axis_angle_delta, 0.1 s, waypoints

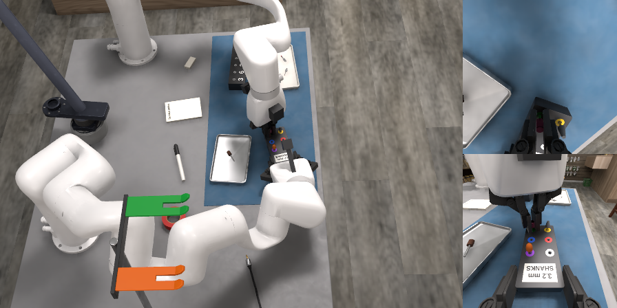R 576 -73 27, -32 83 -45, 93 36 0, 59. L 523 21 50, 3 -3 -100, 73 68 0, 8. Camera 697 -1005 1376, -16 57 -81, 98 16 -9

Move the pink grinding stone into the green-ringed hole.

right position: 0.0 -0.1 -0.3; rotation: -0.39 -0.86 0.32 0.3; gripper: 4.5
left position: 0.0 0.0 0.2; rotation: 0.20 0.77 0.60 0.2; gripper: 0.0
